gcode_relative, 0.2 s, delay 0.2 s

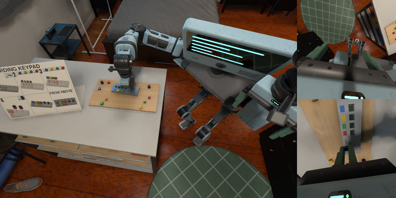R 516 -283 72, 0 0 -100, -65 -76 0, 13. L 355 248 373, 0 0 -100, 0 -100 0, 110. Base. Camera 693 236 766, -27 -47 -84, -83 56 -4

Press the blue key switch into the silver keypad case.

T1 G91 G1 X17.5 Y-32.0 Z-3.4 A-0.1 B0.1 C-2.8 S0.2
